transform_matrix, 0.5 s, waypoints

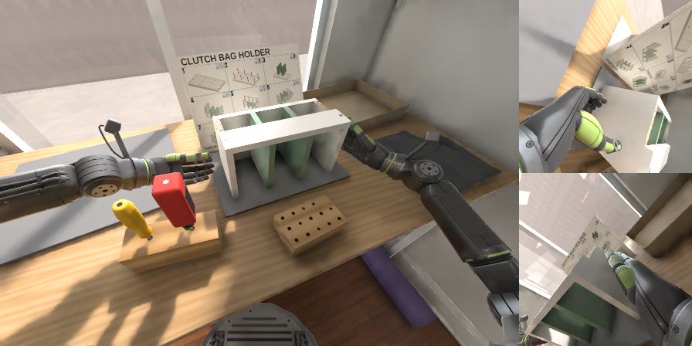R 528 -210 110, 1 100 0, 100 -1 0, 29, tips 56 104 74, 27 143 97, 4 153 102, -18 145 98, -40 123 85. L 471 138 105, 30 -95 -3, -58 -21 79, 79, tips 15 1 124, 21 -94 125, 3 -94 125, -12 -95 121, -28 -96 107. Base. Head 0 47. Camera 100 0 453, 68 0 -73, 0 -100 0
right matrix: 0.003 1.000 0.011 0.528 0.004 -0.011 1.000 -0.210 1.000 -0.003 -0.004 0.110; gripper: 0.029; thumb: 0.056 0.104 0.074; index: 0.027 0.143 0.097; middle: 0.004 0.153 0.102; ring: -0.018 0.145 0.098; little: -0.040 0.123 0.085
left matrix: 0.757 -0.582 0.296 0.471 0.213 -0.208 -0.955 0.138 0.617 0.786 -0.033 0.105; gripper: 0.079; thumb: 0.015 0.001 0.124; index: 0.021 -0.094 0.125; middle: 0.003 -0.094 0.125; ring: -0.012 -0.095 0.121; little: -0.028 -0.096 0.107
base: 0.000 0.000 0.000
head: 0.001 0.823

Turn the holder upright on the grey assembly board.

right matrix: 0.009 1.000 0.008 0.515 0.007 -0.008 1.000 -0.170 1.000 -0.009 -0.007 0.108; ring: -0.018 0.144 0.098
left matrix: 0.757 -0.582 0.297 0.492 0.214 -0.208 -0.954 0.111 0.617 0.786 -0.033 0.104; index: 0.021 -0.093 0.125; middle: 0.004 -0.094 0.125; ring: -0.012 -0.094 0.121
head: -0.001 0.822
